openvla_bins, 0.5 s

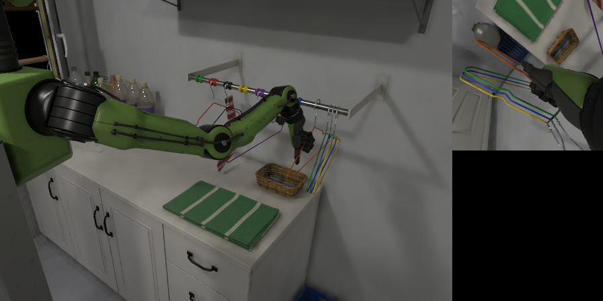R 303 4 1096, 82 56 -11, -21 47 86, 0, tips 61 98 80, 23 46 56, 5 45 54, -12 42 47. Base. Camera 1733, 2 -89 -46

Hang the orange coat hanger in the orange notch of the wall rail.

102 111 144 133 122 130 0 128 128 128 128 128 128 128 128 128 128 128 128 128 128 128
